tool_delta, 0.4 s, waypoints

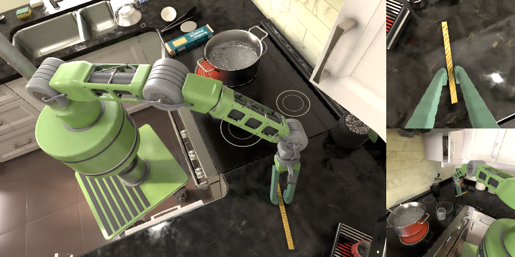R 206 950 214, 2 94 -34, -100 0 -5, 21. Camera 972, -12 86 49, 99 14 0

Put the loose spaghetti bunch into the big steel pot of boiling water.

R499500504501501499489
